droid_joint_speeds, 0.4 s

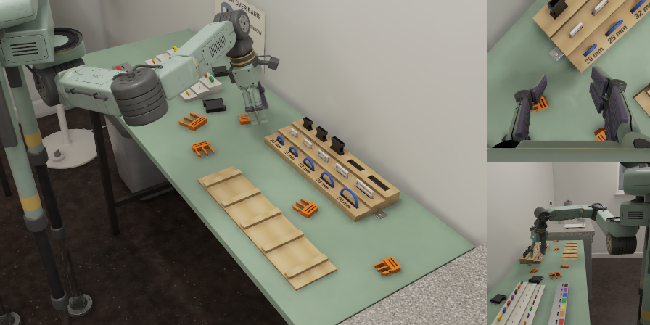R joints 67 105 -81 117 -90 86 77, 714 -80 83, 29 -14 -95, -43 -90 0, 67. Torso joints 583. Base. Camera 335 -1340 901, 20 77 -60, 97 -25 0

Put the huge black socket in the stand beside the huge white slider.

[-0.27, -0.01, -0.01, -0.15, 0.56, 0.19, 0.89, 0.44, 0.000, 0.000, 0.000, 0.000]
